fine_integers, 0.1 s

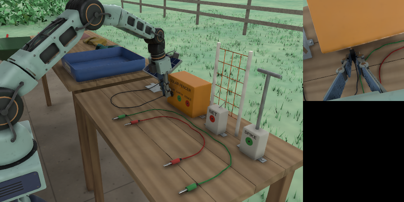R 698 226 936, 25 0 -97, 1 -100 0, 13. Base. Camera 90 -678 1415, 45 78 -44, 86 -50 0
69771,22603,93553,31157,83,3897,1349,0,0,0

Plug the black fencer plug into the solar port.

70663,22545,93453,31158,73,4128,36,9,15,-2
